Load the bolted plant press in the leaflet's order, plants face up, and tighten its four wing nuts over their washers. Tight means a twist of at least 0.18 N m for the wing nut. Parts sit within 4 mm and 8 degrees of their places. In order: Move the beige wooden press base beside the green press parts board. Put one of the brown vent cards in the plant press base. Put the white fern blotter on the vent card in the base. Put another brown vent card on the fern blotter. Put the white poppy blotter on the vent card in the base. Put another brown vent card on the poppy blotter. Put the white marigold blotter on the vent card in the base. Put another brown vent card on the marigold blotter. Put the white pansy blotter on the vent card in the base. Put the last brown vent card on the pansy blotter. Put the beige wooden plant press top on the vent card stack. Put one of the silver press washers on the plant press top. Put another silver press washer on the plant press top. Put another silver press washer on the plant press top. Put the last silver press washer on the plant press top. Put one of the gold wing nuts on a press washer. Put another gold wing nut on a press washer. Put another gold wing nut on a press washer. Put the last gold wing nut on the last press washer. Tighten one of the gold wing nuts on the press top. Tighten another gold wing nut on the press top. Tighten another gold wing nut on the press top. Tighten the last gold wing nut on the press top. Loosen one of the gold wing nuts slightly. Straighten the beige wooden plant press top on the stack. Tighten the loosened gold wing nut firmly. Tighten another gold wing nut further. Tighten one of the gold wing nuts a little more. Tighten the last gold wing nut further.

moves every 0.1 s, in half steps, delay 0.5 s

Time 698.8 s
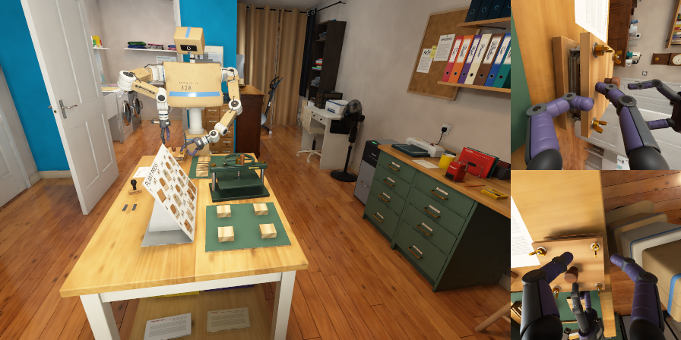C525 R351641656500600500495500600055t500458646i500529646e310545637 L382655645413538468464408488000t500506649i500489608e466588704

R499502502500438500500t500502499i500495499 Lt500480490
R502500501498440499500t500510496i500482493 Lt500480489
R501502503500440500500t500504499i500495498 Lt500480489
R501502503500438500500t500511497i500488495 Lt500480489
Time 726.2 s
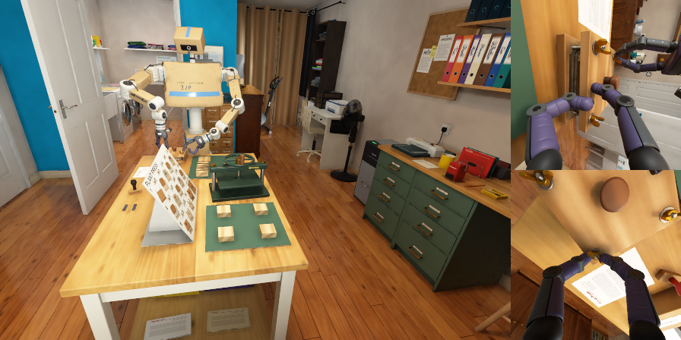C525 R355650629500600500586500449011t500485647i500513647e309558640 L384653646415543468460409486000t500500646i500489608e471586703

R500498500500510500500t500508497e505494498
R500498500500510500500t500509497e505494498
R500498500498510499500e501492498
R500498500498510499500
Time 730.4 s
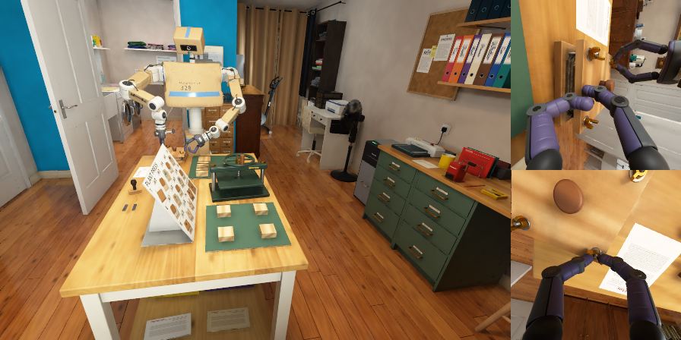C525 R355649628500600499554500416005t500489643i500511644e309554639 L385650643417544465459410483000t500487640i500489608e473584702

R519486523499380502500i500502501 L498516504
R522494526502380501500e528480494
R525496530502380501500
R526496532500380500500
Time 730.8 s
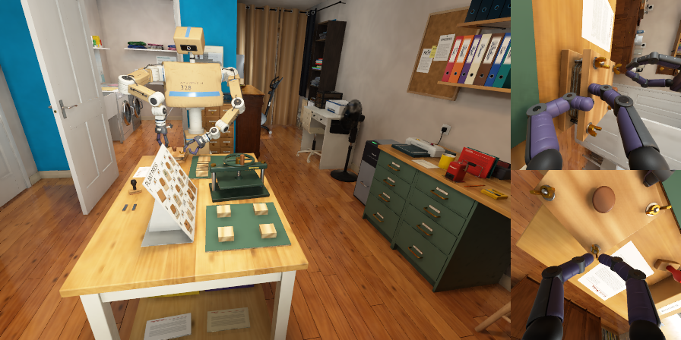C525 R356643629500600499587499451009t500487644i500513645e309550638 L386653641418544463460410482000t500498645i500489608e471585703

R528498533500380500500 Lt500494498
R527498535500382500500 Lt500493498
R529498536500382500500 Lt500492498
R531498536500380500500 Lt500491497
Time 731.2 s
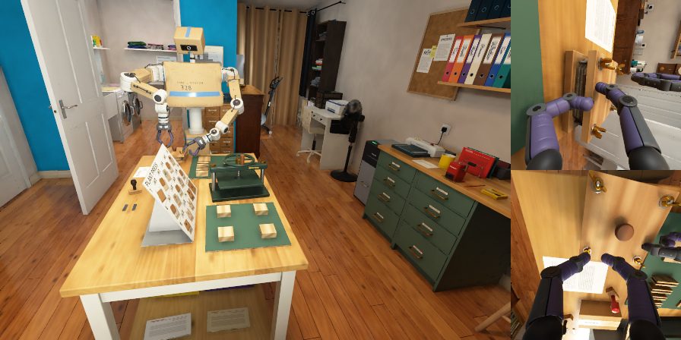C525 R360640634500600500590500543016t500483646i500516647e314545636 L386655641418544463460410482001t500507648i500489608e469586703

R530498538502380501500 Lt500490497
R528496537502382501500 Lt500489496
R529498536500380500500 Lt500488496
R528498533501382498500 Lt500487495
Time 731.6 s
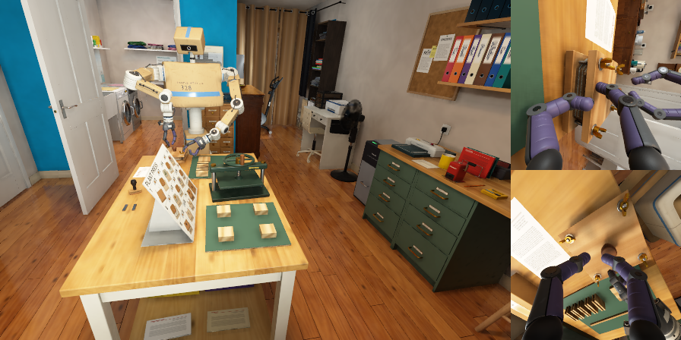C525 R365640640500600500538500593016t500483646i500516647e320543636 L386655641418544463460410482001t500507648i500489608e469586703

R526498532500382500500e545484507 Lt500486495
R524498531500378500500e546480510 Lt500485494
R523500529500380500500e543484511 Lt500485493
R520502525503380499500e537486509 Lt500485493
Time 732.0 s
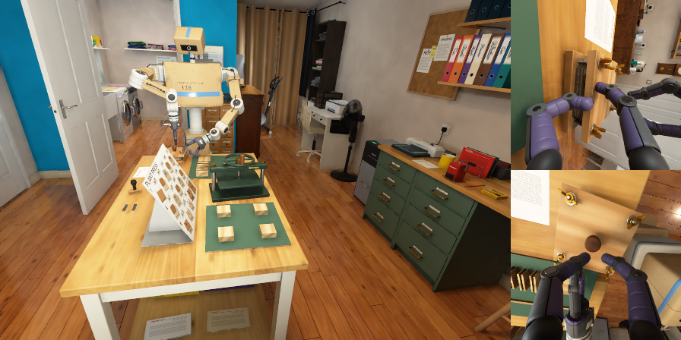C525 R371640647499600500456500590016t500483646i500516647e328542636 L386654641418544463460410482000t500506648i500489608e469586703

R517508522502380501500 Lt500485493
R512514518500380500500t500503500i500497500 Lt500484492
R507520514501390498500t500505499i500493498 Lt500484492
R505518509501402498500t500502500i500497500e509516504 Lt500483491
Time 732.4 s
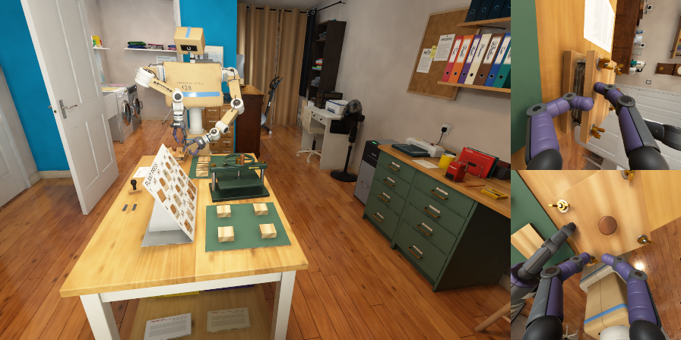C525 R378640655500600500401500516016t500483646i500516647e339538638 L386654641418544463460410483000t500504648i500489608e469586703

R502512505501426498500e504518502
R501506503500454500500 Lt500483491
R500500500500478500500 Lt500482491
Lt500482490
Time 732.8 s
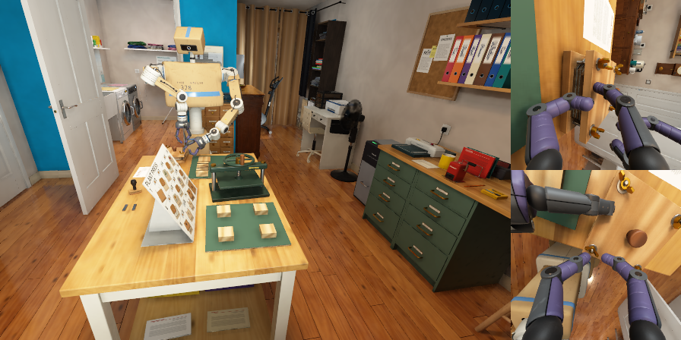C525 R381643659499600500422499437013t500485646i500515647e346537641 L386654641418543463460410483000t500503648i500489608e469586703

R497498501
Lt500482490
hold
Lt500482489
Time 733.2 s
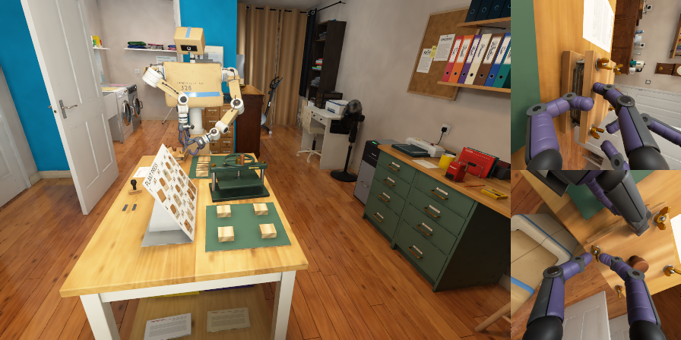C525 R382645659499600500457500410010t500486646i500513647e347539641 L386654641418543463460410483000t500502647i500489608e469586703

Lt500481489
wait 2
R498502504500504500500 Lt500481489
R498506506500508500500
R498510504500508500500
R499512502e494524500
R499514502e490528498 Lt500480488e490504503
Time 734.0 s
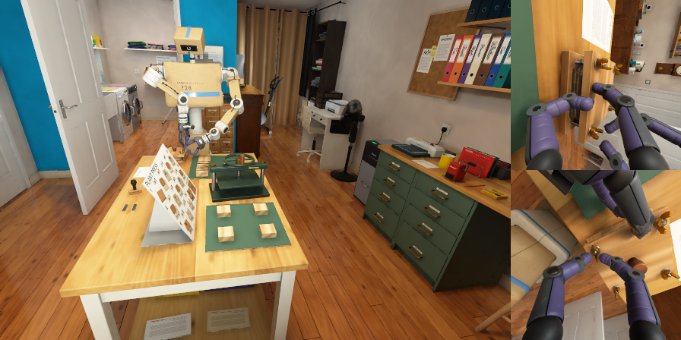C525 R382646659499600500459500409010t500486646i500513647e347539641 L386654641418543463461410483000t500501647i500489608e469586703

R499514502499506497500e490526498
R499512502498542499500e490526498
R499502502500584500500
R499500502500608500500
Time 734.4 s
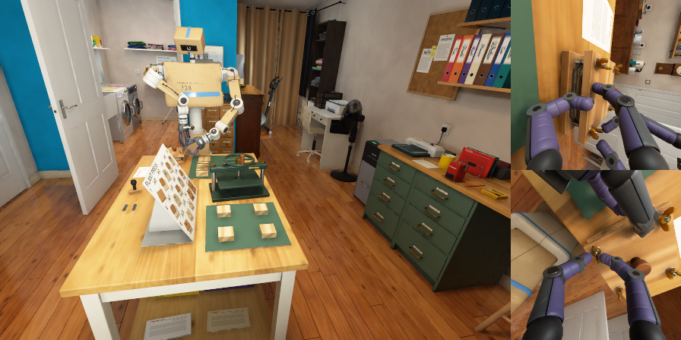C525 R382647660499600500455500411010t500486646i500513647e347540641 L386654641418543463461410483000t500501647i500489608e469586703

R499500502500614500500 Lt500480488
R499498502500616500500
R499498502500616500500i500499499
R499498502499618502500e491516501
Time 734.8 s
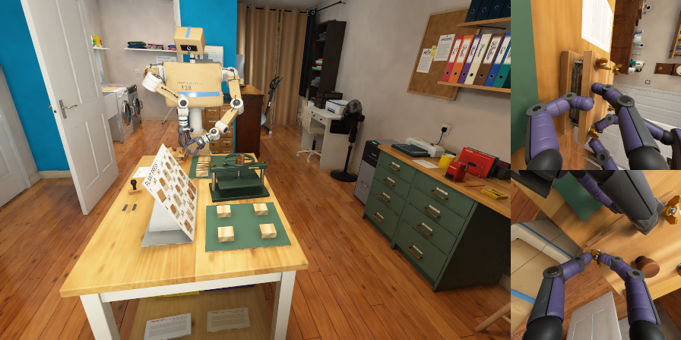C525 R382650660500600500439500421010t500486646i500513647e345545641 L385653641418543463461410483000t500501646i500489608e469586703

R499498502497614501500t500501499
R499498502497594501500t500502499i500498499e497508501
R499498502500576500500
R499498502500562500500
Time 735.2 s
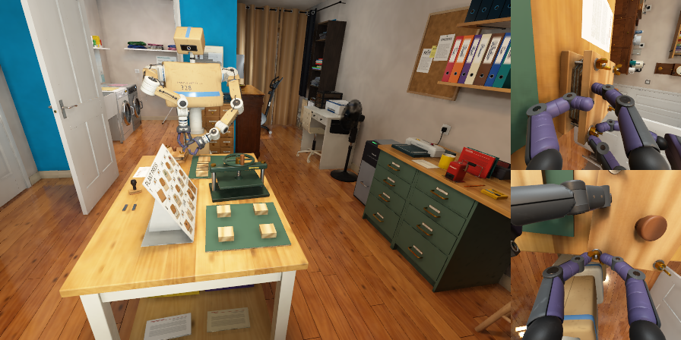C525 R382650660500600501401500489012t500486646i500514647e342551640 L385653641418543463461410483000t500500646i500489608e469586703

R499498502500558500500
R499498502500556500500t500503499i500497499 Lt500479488
R499498502500556500500
R499498502500556500500e500500500
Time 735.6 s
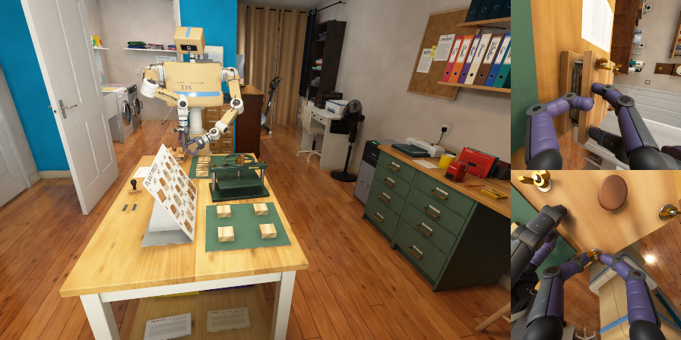C525 R382650660500600500422500562012t500485646i500514647e340554641 L385653641418543463461410483000t500500646i500489608e469586703

R499498502500556500500t500504499
R499498502500556500500e500500500
R499498502500558500500i500496499e504494500 Lt500480487
R499498502500558500500
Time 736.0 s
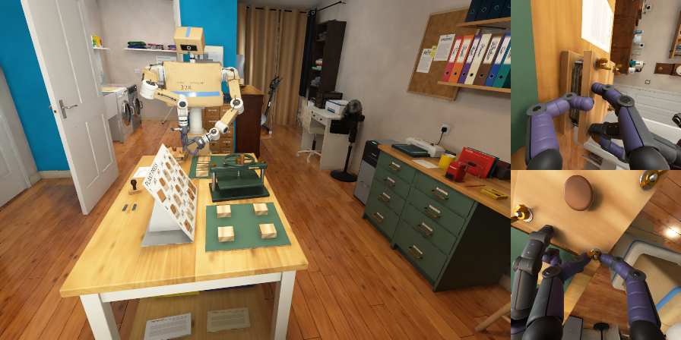C525 R382650660500600500448500585012t500485646i500514647e339556641 L385653641418543463461410483000t500500646i500489608e469586703

R499498502500556500500t500504499
R499498502500548500500i500495499
R499498502500536500500
R499498502500530500500e500500500
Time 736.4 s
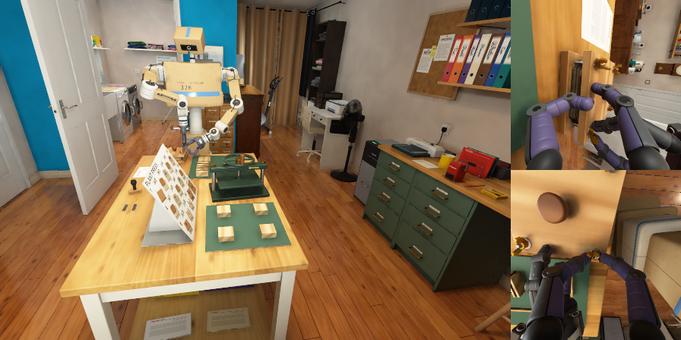C525 R382650660500600500485500599012t500485646i500514647e339557641 L385653641418543463461410483000t500500646i500489608e469586703

R499498502500530500500t500505498e505490498
R499498502500530500500e510482497
R499498502500530500500i500495498
R499498502500530500500t500505498
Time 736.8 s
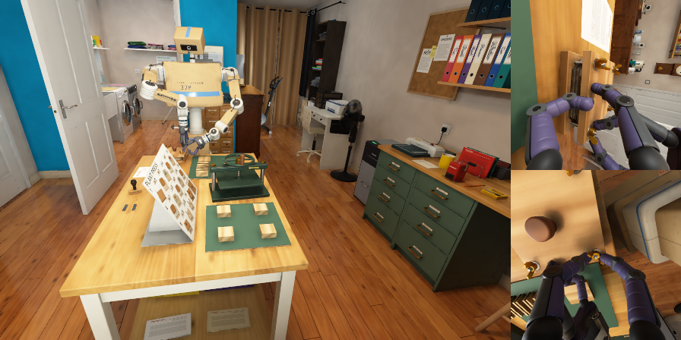C525 R382650660500600500523500597012t500485647i500514647e338557641 L385653641418543463461410483000t500500646i500489608e469586703

R499498502500528500500t500506498i500494498
R499498502500528500500 Lt500481488
R499498502500530500500
R499498502500530500500
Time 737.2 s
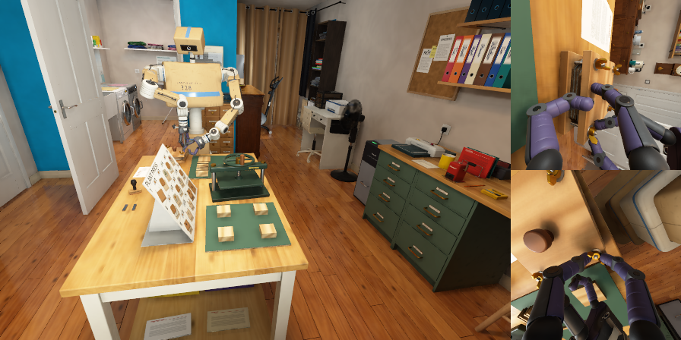C525 R382650660500600500539500592012t500485646i500514647e339555641 L385653641418543463461410483000t500500646i500489608e469586703

R499498502500528500500
R499498502500530500500t500506498i500493498e504494500
R499498502498530499500
R499498502498522499500t500507497i500493497e507488499
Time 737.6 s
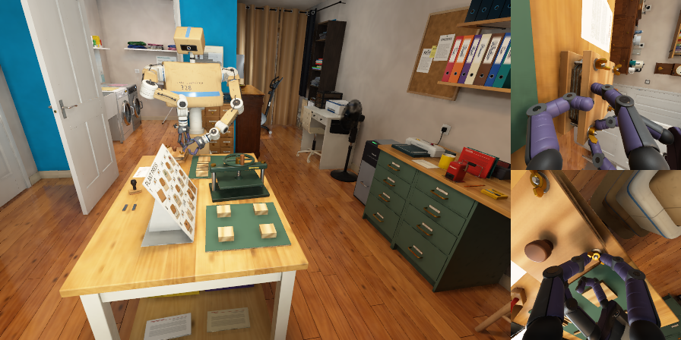C525 R382650660500600500559500581012t500486646i500514647e339556641 L385653641418543463461410483000t500500646i500489608e469586703

R499498502500516500500
R499498502500512500500
R501498503500512500500i500492497
R501498503500510500500
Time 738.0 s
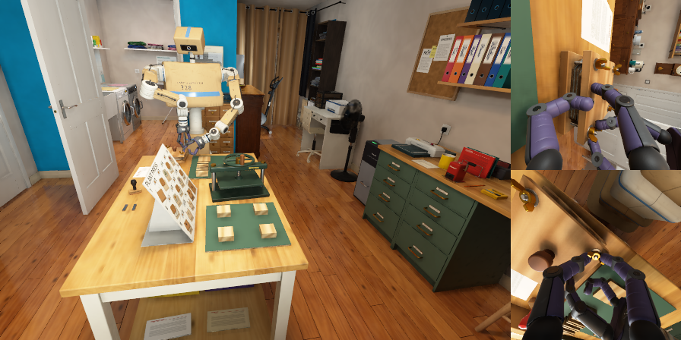C525 R382650660500600500574500568012t500486646i500514647e339556641 L385653641418543463461410483000t500500646i500489608e469586703

R499498502500510500500 Lt500482488
R499498502500510500500
R499498502500512500500i500492497
R499496502500512500500t500507497
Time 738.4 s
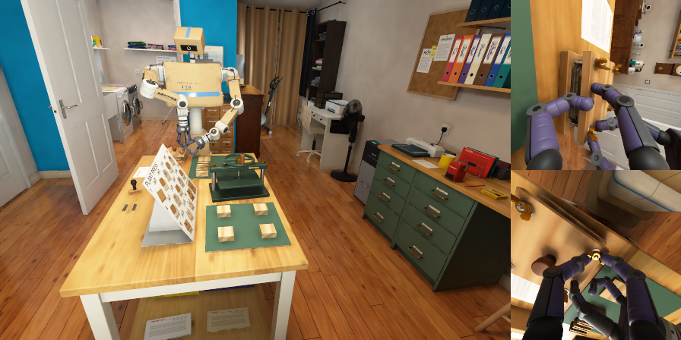C525 R382650660500600500579500562011t500486646i500514647e339555641 L385653641418543463461410483000t500500646i500489608e469586703

R499496502500510500500
R501498503500510500500i500491497
R501498503500512500500
R499498502500518500500t500508497 Lt500481488
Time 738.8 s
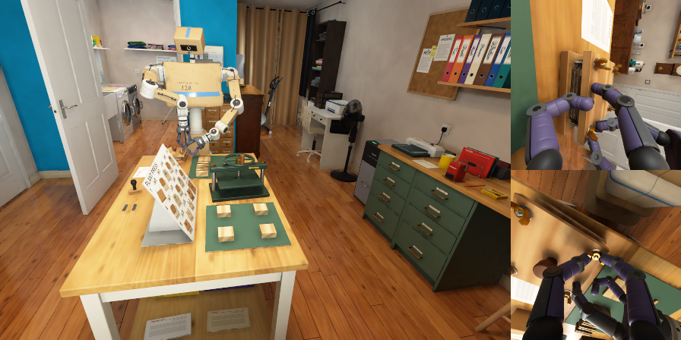C525 R382650660500600500582500557011t500486646i500514647e339555641 L385653641418543463461410483000t500500646i500489608e469586703

R499498502500526500500i500491497
R499498502500530500500
R499498502500528500500e502498501
R499496502500520500500
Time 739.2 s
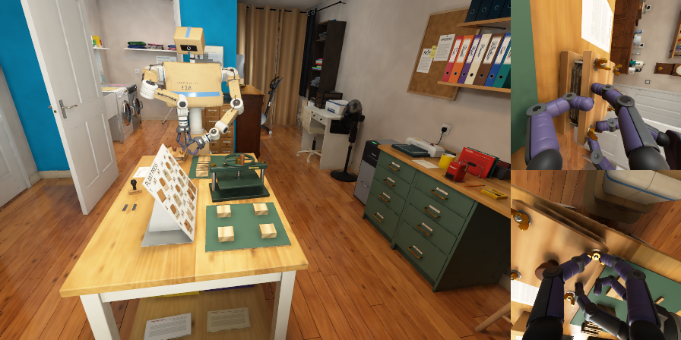C525 R382650660500600500586500551011t500486646i500514647e339556641 L385653641418543463461410483000t500500646i500489608e469586703

hold
hold
R501498503499514502500i500490496 Lt500481489
R500496504499526502500
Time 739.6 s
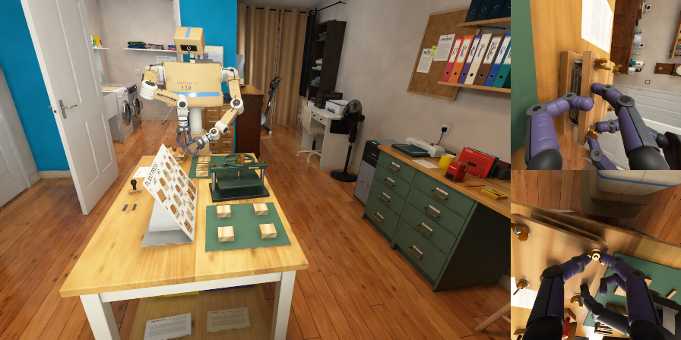C525 R382650660500600500593500536011t500486646i500514647e339557641 L385653641418543463461410483000t500500646i500489608e469586703

R500496504499532502500e509490499
R500496504500530500500t500509497i500490496e510482497
R500496504500530500500
R500496504500530500500
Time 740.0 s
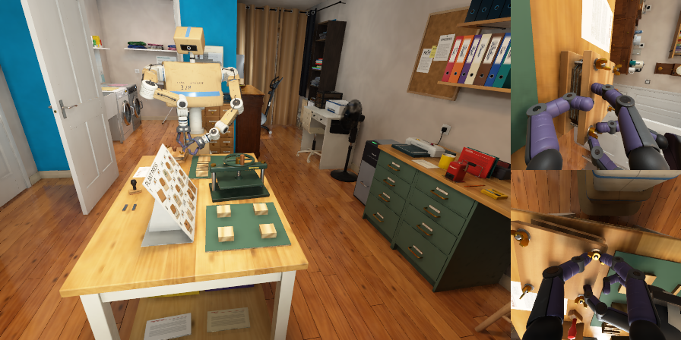C525 R382650660500600500596500528011t500486646i500514647e339556641 L385653641418543463461410483000t500500646i500489608e469586703

R500498504500532500500i500489496
R500498504498530499500
R500496504500530500500
R499498502500496500500t500510496 L499498502500500500500
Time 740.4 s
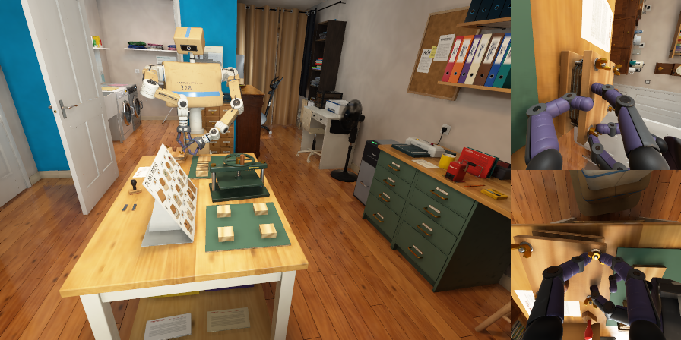C525 R382650660499600500599501511011t500486646i500514647e340555641 L385653641418543463461410483000t500500646i500489608e469586703

Ri500486495
Rt500510496
Lt500486491
Ri500485494 Lt500487491
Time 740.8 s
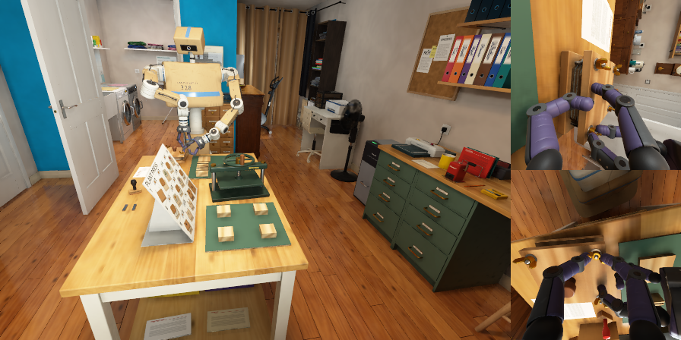C525 R382650660499600499600501492013t500485647i500515647e340556641 L385653641418543463461410483000t500500646i500489608e469586703

R499498502500498500500t500505497i500488495 Lt500488492
R499498502502478501500t500504497
R497496501502458501500i500489495 Lt500489493
R497492501500450500500t500503497i500490495 Lt500490494
R497482501500454500500t500502498 Lt500491494
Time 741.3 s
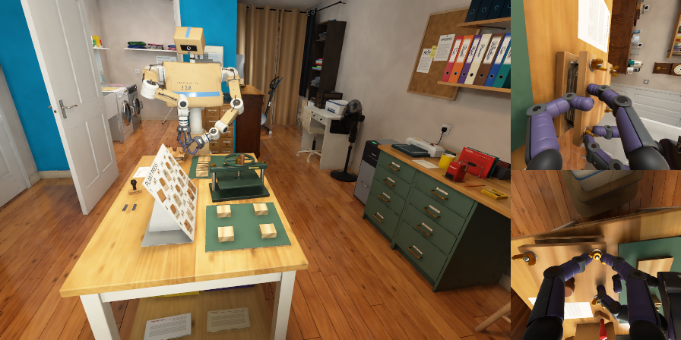C525 R382650660499600499600501497012t500487646i500516647e340556641 L385652640417542462462409483000t500493643i500489608e469586703

R499458502499472502500t500500499i500493497 Lt500492494
R494440498499488502500t500499500i500496498e497452490 L505504504t500492495
R473438491500492500500t500496502i500505502e476444486 L507494505t500493496
R447448482500488500500t500495503i500509504e449438481 L512482507t500494496
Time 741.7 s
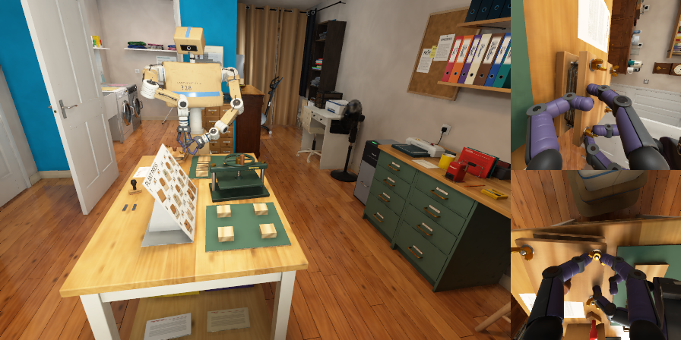C525 R382650660499600500599501517009t500487645i500513646e340555641 L385652640417542463462409483000t500494643i500489608e469586703

R423464477500482500500t500496502i500509504e425450482 L527468509
R407474473500478500500e407462485 L545456512t500503501
R402478471502476501500 L559452513t500509505
R402478471501476503500t500493500i500507500 L566454514t500510506
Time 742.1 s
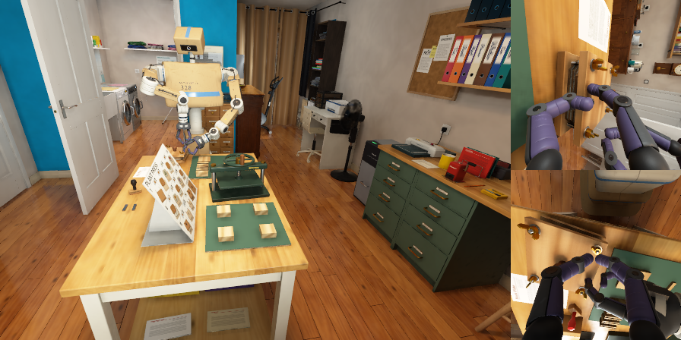C525 R381643660499600500594501534002t500488643i500507643e340549640 L385652640417542463461409483000t500494644i500489608e469586703

R401476468499474502500t500482500i500519500 L570450514
R402480471500476500500t500472500i500529500 L567456515
R402480471500476500500t500477500i500525500 L564458513
R403478469499476502500e396482537 L556462512t500501500
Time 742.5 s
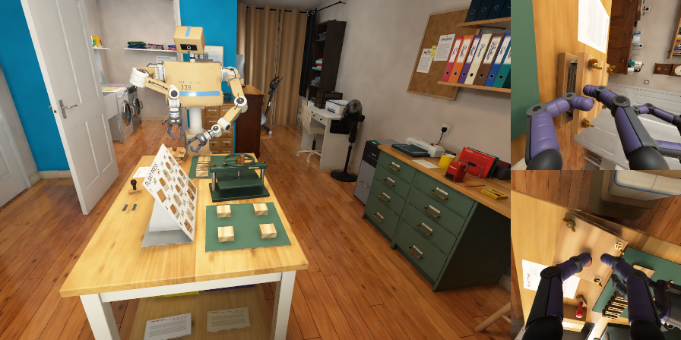C525 R365635654500600499589500546016t500483646i500516647e321538636 L392646642418543462460410483000t500491641i500489608e482581704

R406478470499476502500e409484543 L537474509
R422482474501480503500t500498500e426490539 L517488507
R450488486501488503500e455494525
R477494493499494502500e485496509
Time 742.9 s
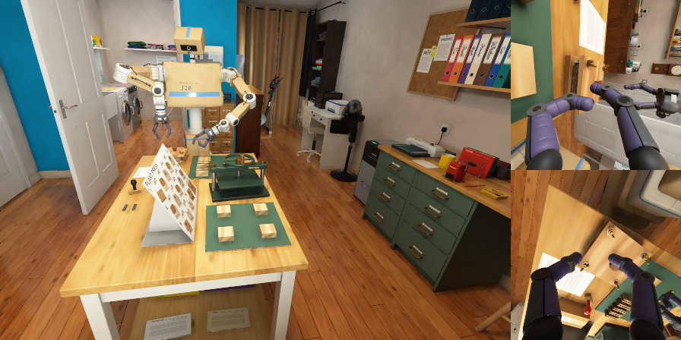C525 R347631648500600499580500559051t500465646i500532647e303534638 L404638644418543462460410483000t500499646i500489608e493575707

R494496500
hold
hold
hold
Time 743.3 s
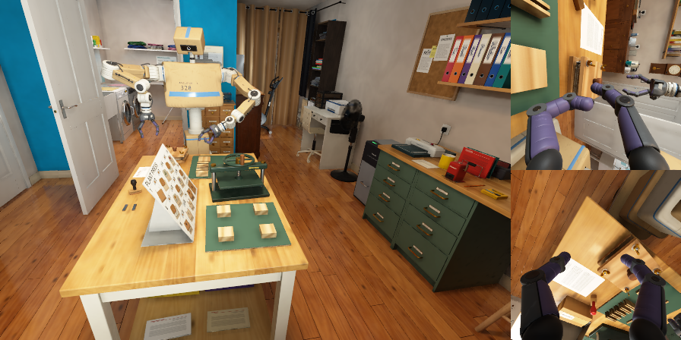C525 R328627642500600500570500571079t500452646i500547647e282532647 L412633646418543462460410483000t500500646i500489608e499571710

hold
hold
R503498503
hold
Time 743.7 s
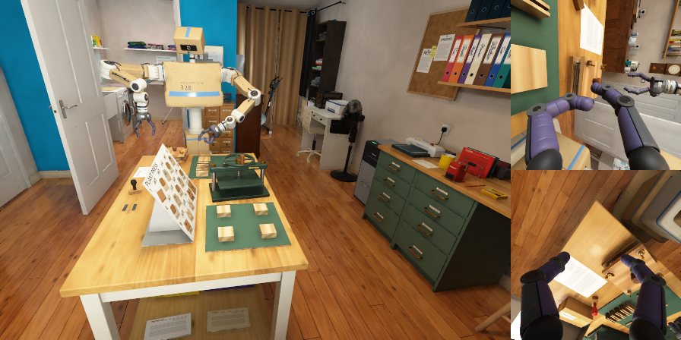C525 R325627641499600499568501573079t500451646i500547647e280531648 L412633646418543463461410483000t500500646i500489608e499571710

R503496503
hold
hold
hold
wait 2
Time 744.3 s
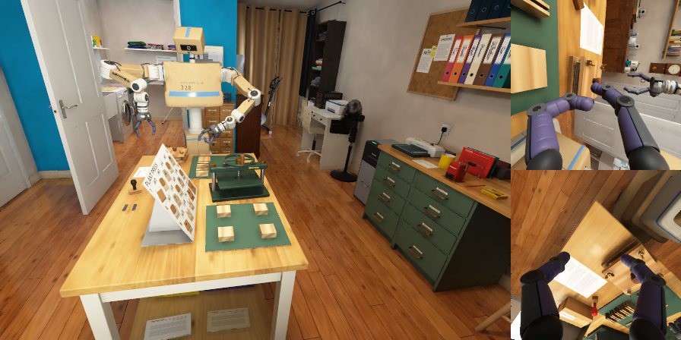C525 R325627641499600499568501573079t500451646i500547647e280531648 L412633646418543463461410483000t500500646i500489608e499571710

hold
hold
hold
hold
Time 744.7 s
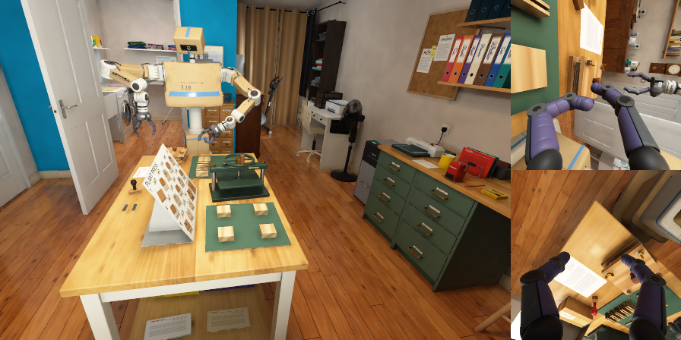C525 R325627641499600499568501573079t500451646i500547647e280531648 L412633646418543463461410483000t500500646i500489608e499571710

hold
hold
hold
hold
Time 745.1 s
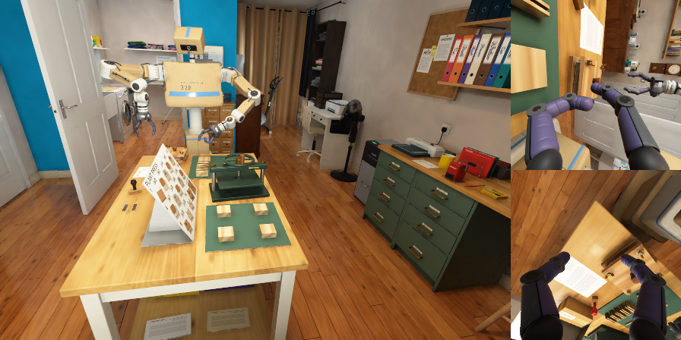C525 R325627641499600499568501573079t500451646i500547647e280531648 L412633646418543463461410483000t500500646i500489608e499571710

done
